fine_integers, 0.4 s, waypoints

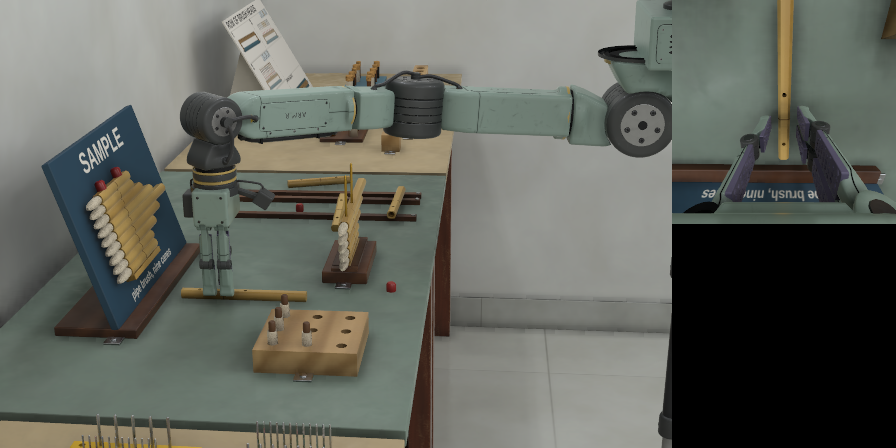R 853 295 853, 0 0 -100, -1 100 0, 32. Base. Camera 453 1819 1460, 14 -94 -32, -99 -14 -2
85288,29531,85270,174,-31369,-18,3245,0,0,0

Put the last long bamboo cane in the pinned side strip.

85320,29487,84031,158,-31380,-41,2744,-3,5,0
